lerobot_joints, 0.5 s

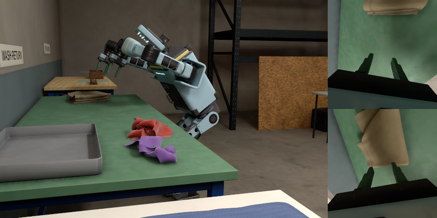R joints 144 43 -83 104 87 -92 -33, 573 -201 213, 42 3 -91, -90 -6 -42, 50. L joints 145 20 -85 97 -94 96 -9, 552 50 211, 42 3 -91, -90 -6 -42, 51. Torso joints 287. Base. Camera 1067 2172 339, -38 -91 -17, -92 39 1
{"right_j1.pos": 143.7, "right_j2.pos": 43.3, "right_j3.pos": -83.4, "right_j4.pos": 103.9, "right_j5.pos": 87.3, "right_j6.pos": -91.8, "right_j7.pos": -33.3, "right_grip.pos": 46, "left_j1.pos": 145.2, "left_j2.pos": 19.9, "left_j3.pos": -84.6, "left_j4.pos": 97.3, "left_j5.pos": -93.8, "left_j6.pos": 95.8, "left_j7.pos": -9.4, "left_grip.pos": 46, "t1.pos": 286.9, "forward.pos": 0.0, "left.pos": 0.0, "turn_left.pos": 0.0}

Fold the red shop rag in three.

{"right_j1.pos": 143.7, "right_j2.pos": 43.3, "right_j3.pos": -83.4, "right_j4.pos": 104.0, "right_j5.pos": 87.4, "right_j6.pos": -91.9, "right_j7.pos": -33.2, "right_grip.pos": 46, "left_j1.pos": 145.2, "left_j2.pos": 20.1, "left_j3.pos": -84.5, "left_j4.pos": 97.5, "left_j5.pos": -93.8, "left_j6.pos": 95.8, "left_j7.pos": -9.3, "left_grip.pos": 46, "t1.pos": 286.9, "forward.pos": 1.5, "left.pos": 76.6, "turn_left.pos": -0.8}
